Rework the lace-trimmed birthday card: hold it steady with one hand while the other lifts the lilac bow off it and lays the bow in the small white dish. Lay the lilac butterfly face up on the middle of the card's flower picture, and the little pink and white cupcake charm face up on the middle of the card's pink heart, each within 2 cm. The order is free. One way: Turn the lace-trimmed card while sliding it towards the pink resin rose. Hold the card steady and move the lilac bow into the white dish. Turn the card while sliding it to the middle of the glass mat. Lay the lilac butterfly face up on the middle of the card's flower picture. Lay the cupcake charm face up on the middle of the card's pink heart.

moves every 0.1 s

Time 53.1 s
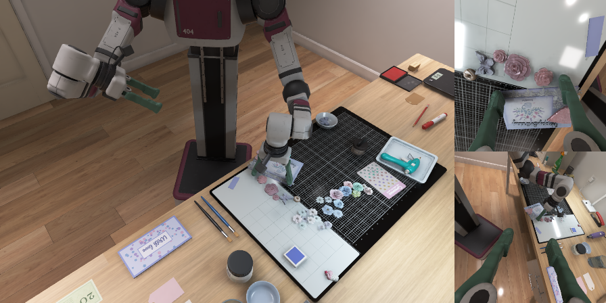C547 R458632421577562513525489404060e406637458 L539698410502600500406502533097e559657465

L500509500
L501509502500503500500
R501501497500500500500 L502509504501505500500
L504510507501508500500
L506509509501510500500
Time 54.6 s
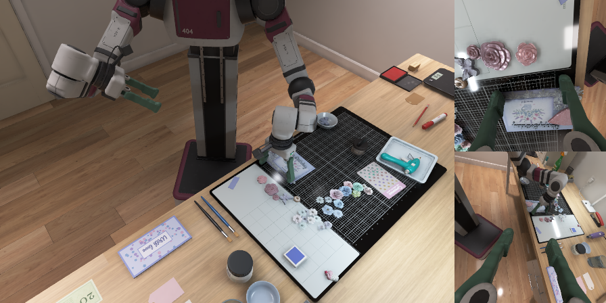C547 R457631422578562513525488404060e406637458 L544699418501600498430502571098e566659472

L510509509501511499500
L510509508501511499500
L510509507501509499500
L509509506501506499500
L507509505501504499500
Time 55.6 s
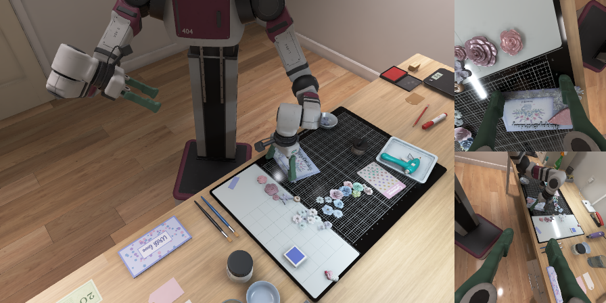C547 R457631422578562513525488404060e406637458 L547699421501600499445502584098e570659475

L509509507501508499500
L511509508501511499500
L512509508501512500500
L511509508501512500500
L511510507501512499500
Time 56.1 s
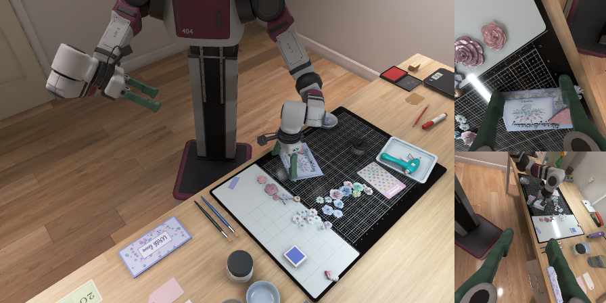C547 R457631422578562513525488404060e406637458 L551699424501600499464501593098e573658478

L511510507501512499500
L511510507501513499500
L511510507501513500500
L511510507501512500500
L510510506501512500500
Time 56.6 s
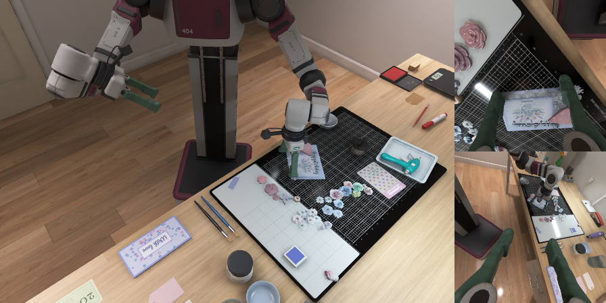C547 R457631422578562513525488404060e406637458 L554699426501600499485501599098e576657480

L510510506501513500500
L510509506501513499500
L510510505501513499500
L510510504501513500500
L509509503501513500500
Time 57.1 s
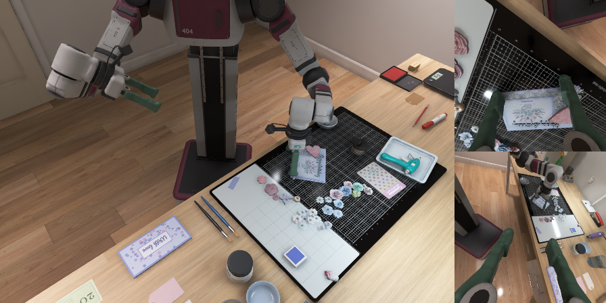C547 R457631422578562513525488404060e406637458 L557699428502600498505501600098e579656482

L510509502501513500500
L509509502501513500500
L509510502501513500500
L509509501502513500500
L509509500502513500500
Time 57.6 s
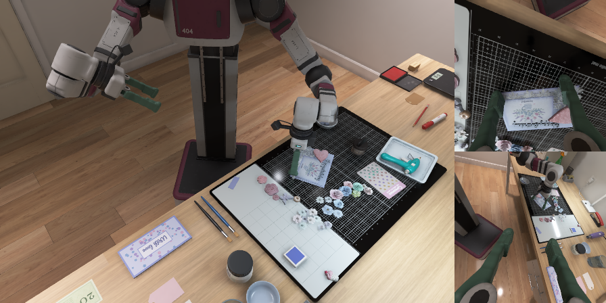C547 R457631422578562513525488404060e406637458 L561699428502600498529501596098e581655483

L509510499501513500500
L508510499501513500500
L508510499502513500500
L508510498502513500500
L507510498502511500500
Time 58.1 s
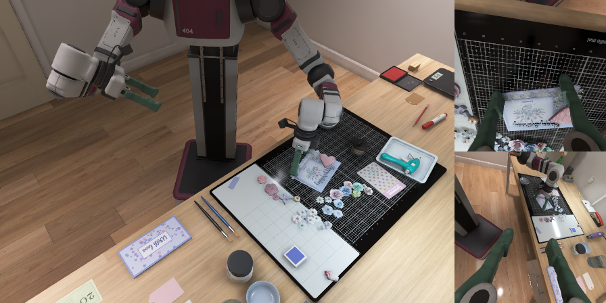C547 R457631422578562513525488404060e406637458 L563699426501600498549501587098e583653483

L506509499502509499500
L505509500501506499500
hold
hold
hold
L502501501
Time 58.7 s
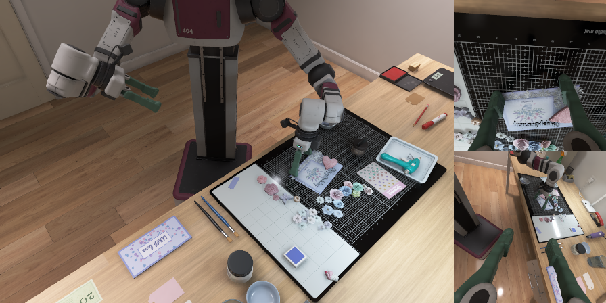C547 R457631422578562513525488404060e406637458 L564699426502600498554501584098e583653483

L502491500502501500500
L498478493502498500500
L492471485501495500460
L485480473500491500460
L480493463500487500460
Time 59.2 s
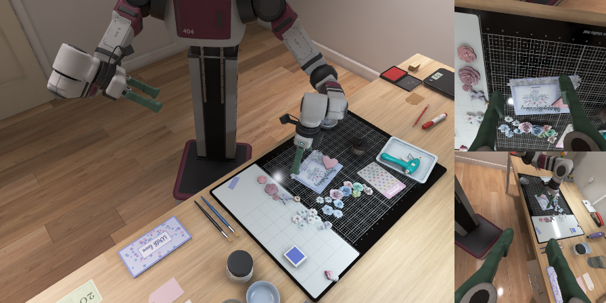C547 R458631422577562513525488404060e406637458 L561690419501600499547500588097e581649473

L479499458500485501500
L480500457499485501460
L480500458499486500462
L480500461499486500500
L484503470499489500500
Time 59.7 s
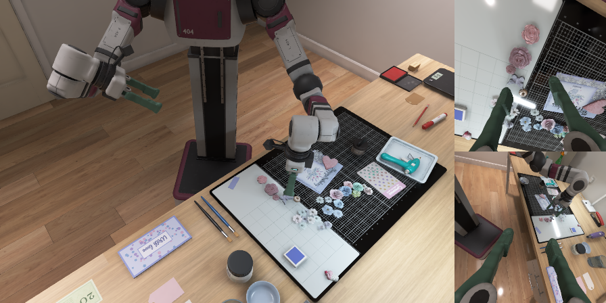C547 R457631421577562513525488404060e406637458 L550690396500600501520499598062e564643453

L490505480499493500500
L496504490
hold
hold
hold
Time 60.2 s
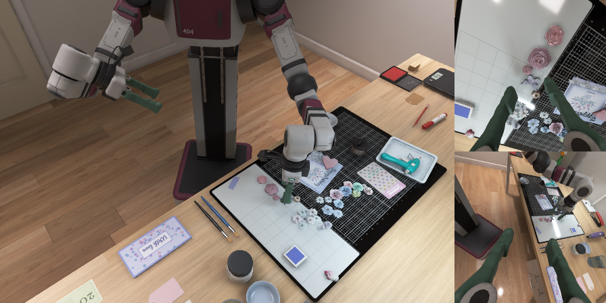C547 R458631421577562513525488404060e406637458 L547691391500600500514500599050e560641449

L501510500
L501520500500502500500
L501521500
L500516500
L500508501
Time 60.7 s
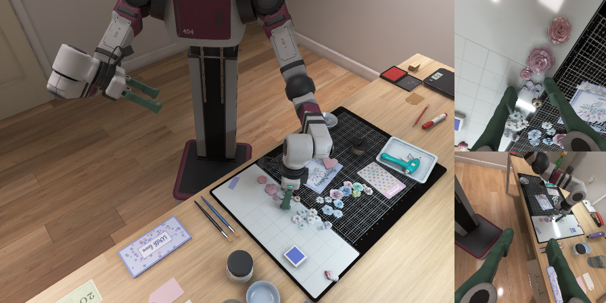C547 R458631421577562513525488404060e406637458 L548698391500600500516500599050e558642450

L500503501
hold
L500503501500500500489
hold
hold
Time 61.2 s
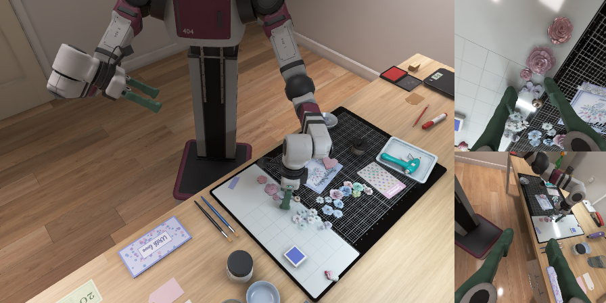C547 R457631422577562513525488404060e406637458 L548699391500600500516500599050e558642450

hold
hold
hold
L501503500500500500497
hold
